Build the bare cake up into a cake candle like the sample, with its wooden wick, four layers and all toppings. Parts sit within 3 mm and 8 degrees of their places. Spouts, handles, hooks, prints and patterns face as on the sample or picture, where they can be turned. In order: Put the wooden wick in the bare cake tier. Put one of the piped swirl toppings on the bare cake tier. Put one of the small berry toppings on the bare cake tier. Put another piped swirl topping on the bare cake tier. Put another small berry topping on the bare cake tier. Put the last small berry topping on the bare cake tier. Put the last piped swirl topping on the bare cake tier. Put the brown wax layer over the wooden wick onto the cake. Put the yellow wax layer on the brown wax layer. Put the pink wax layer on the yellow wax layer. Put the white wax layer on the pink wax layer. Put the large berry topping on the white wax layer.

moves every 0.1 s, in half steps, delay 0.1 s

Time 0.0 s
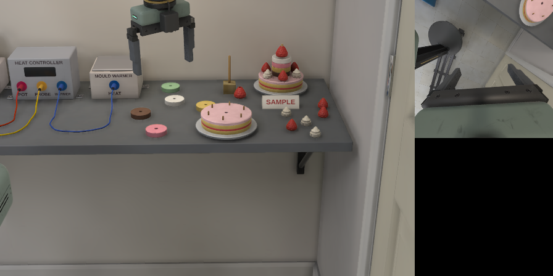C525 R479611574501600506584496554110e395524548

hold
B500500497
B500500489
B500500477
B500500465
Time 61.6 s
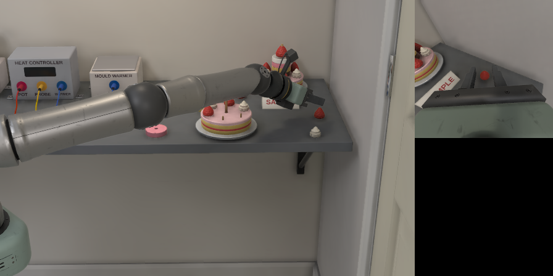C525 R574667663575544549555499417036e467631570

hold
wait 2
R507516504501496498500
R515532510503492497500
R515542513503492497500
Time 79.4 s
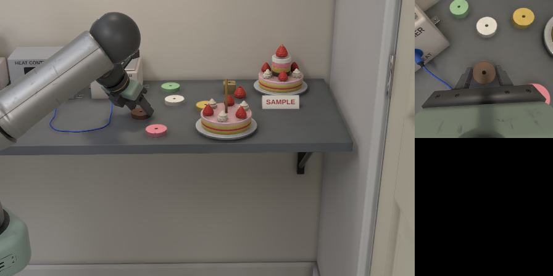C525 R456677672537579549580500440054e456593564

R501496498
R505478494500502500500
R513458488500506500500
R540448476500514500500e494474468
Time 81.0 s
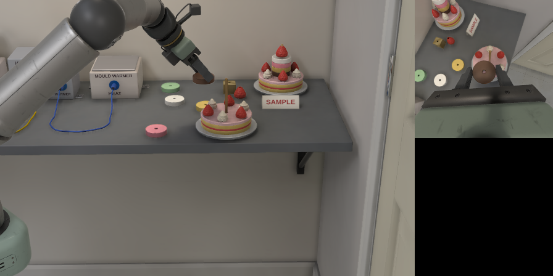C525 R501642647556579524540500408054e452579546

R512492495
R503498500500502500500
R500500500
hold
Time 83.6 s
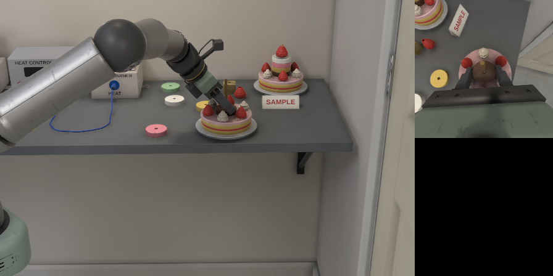C525 R514666649558579522535500406060e460593552

hold
R498488499
R495468496
R478452494499496502500
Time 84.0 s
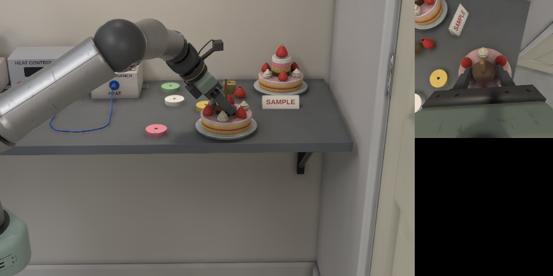C525 R514664648558579522535500406060e459591552

R454448492499492502500e483466474
R443458511499484502500
R444482549499476504500
R448502580498470506504
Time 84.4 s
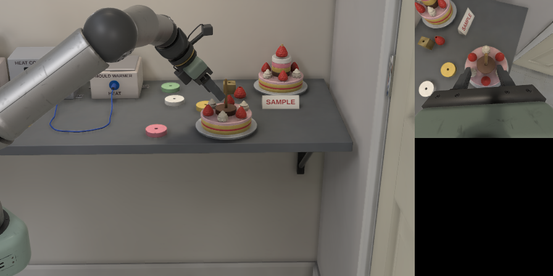C525 R504655650555579526544500410060e456586550

R456512589496470505500
R469522590496472505500
R483540586497476503500e515558561
R500550572499482502500
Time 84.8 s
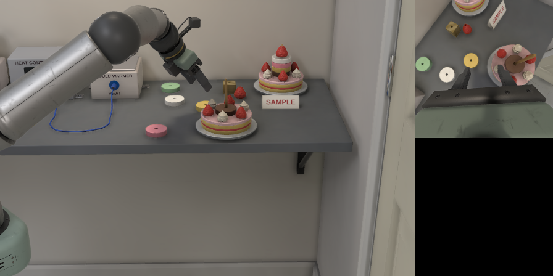C525 R495658670545582535562500422064e458595563

R510550552499488502500
R513536530
R508518512
R503504503
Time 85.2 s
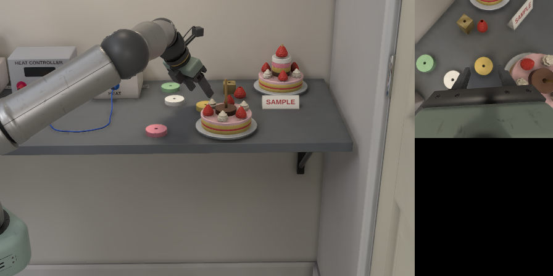C525 R497668679541583537568499426064e460603570

R503500500
hold
hold
R508520507
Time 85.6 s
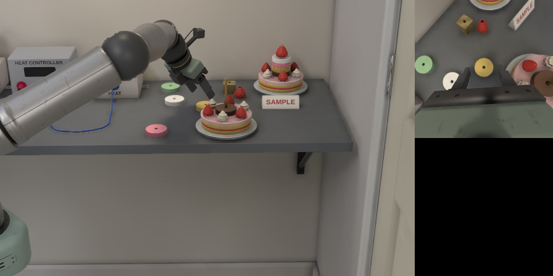C525 R497668680542583537568499426064e460604570

R514542512502498501500
R514552512
R511544509500500500500
R505526507
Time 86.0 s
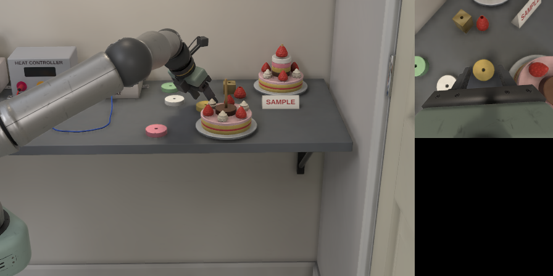C525 R500676682541583538568500427064e461610573

R502510501
R500502500
R500502500
hold
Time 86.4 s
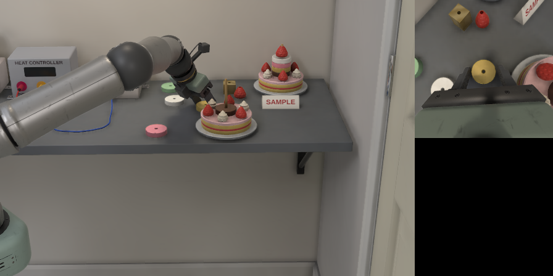C525 R500679682541583538568500427064e461610573

R500500500500500500497
R500500500500500500496
R500500500500500500497
hold
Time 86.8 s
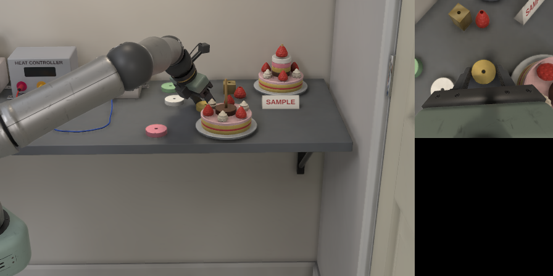C525 R500679682541583538568500427058e461610573

R500500500500500500497
hold
R500500500500500500497
hold
R498496499
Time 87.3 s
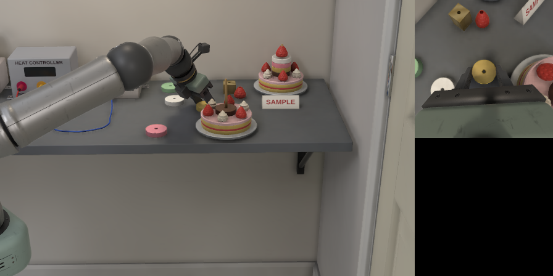C525 R501679682541583538568500427054e461610573

R495474493
R489450485500502500500
R481430467500506500500
R474422451500510500500e493440451
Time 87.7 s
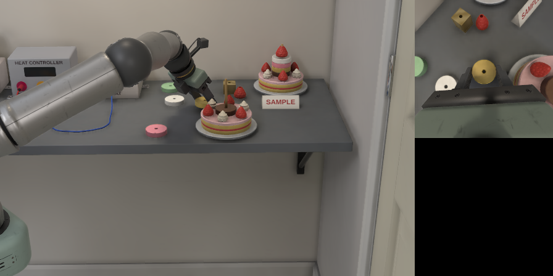C525 R499672680541583537567500426054e460603569

R482424433500514500500
R492436421500520500500
R500442412500524500500
R505448409499526502500
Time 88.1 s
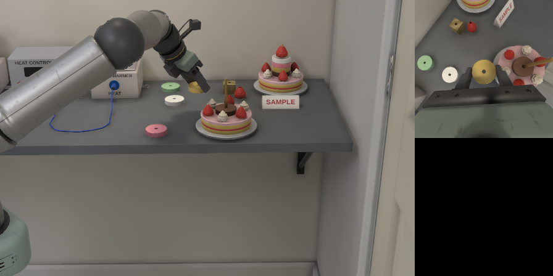C525 R495656664546583532557500418054e457589556

R512450407499526502500
R516450415500526500500
R531456447500522500500
R544468483499516502500e503504500
